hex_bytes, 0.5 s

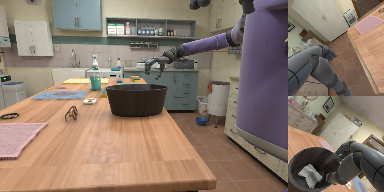R 43 96 857, -40 88 -24, -75 -47 -46, 45, tips 17 10 106, 26 70 107, 7 70 107. L 127 -80 305, 0 100 0, 92 0 40, 83, tips 17 11 104, 26 -92 107, 7 -92 107. Camera 274, 0 23 97, 100 -2 0

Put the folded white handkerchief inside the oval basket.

7EB7C37FF78F80E7E475B800800800800800800800800800800800800800800800000800800800800800800800800800
